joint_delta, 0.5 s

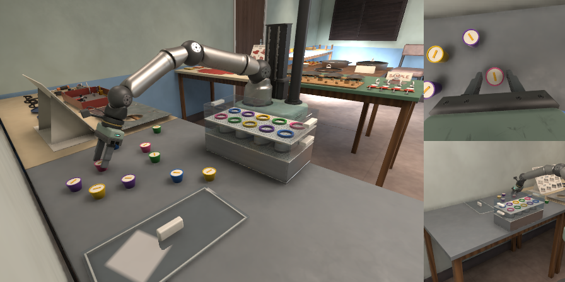R joints 20 68 34 52 -40 38 12, 846 -81 34, 50 0 -86, -1 -100 0, 55. Torso joints 472. Base. Camera 1042 649 405, -64 -64 -43, -69 72 -4

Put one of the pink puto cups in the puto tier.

R499505497500499494501500 B500500500
